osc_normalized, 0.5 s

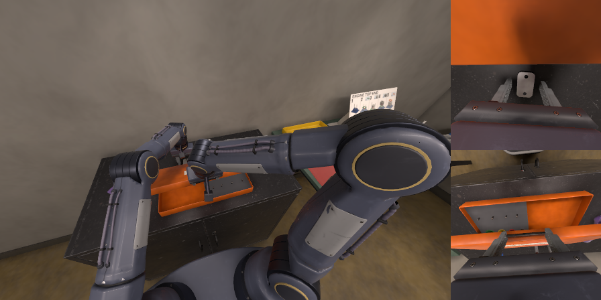R 391 -43 163, 34 0 -94, 0 100 0, 80. L 639 33 12, 0 0 -100, 9 100 0, 59. Base. Camera 52 -23 651, 68 -20 -70, -28 -96 0

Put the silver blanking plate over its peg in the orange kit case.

[0.000, 0.000, 0.000, 0.000, 0.000, 0.000, -0.38, 0.000, 0.000, 0.000, 0.000, 0.000, 0.000, 0.49, 0.000, 0.000, 0.000]
